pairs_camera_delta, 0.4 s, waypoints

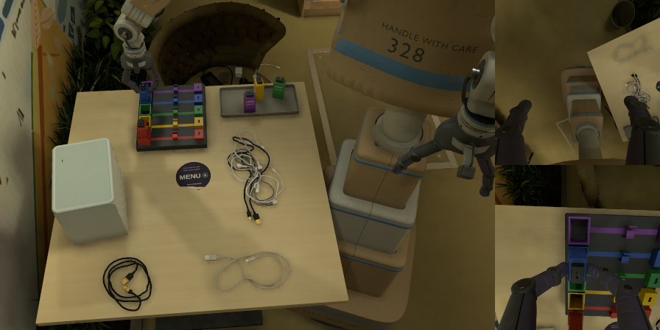R -315 -231 1416, -2 58 82, 100 -4 6, 20, tips 0 -19 146, 0 18 146. L 334 24 802, -1 57 82, -95 -26 17, 126, tips 0 75 146, 0 -74 147. Base. Camera 1124, 1 -57 -82

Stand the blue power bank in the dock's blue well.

R: position x=+0 y=+0 z=+1 rotation rx=+0.0 ry=+0.0 rz=-0.1 grip=+18 thumb thumb_x=+0 thumb_y=-12 thumb_z=+0 index index_x=+0 index_y=+12 index_z=+0 | L: position x=+0 y=+0 z=+0 rotation rx=+0.0 ry=-0.1 rz=+0.0 | base forward=+0 left=+0 turn_left=+0.0
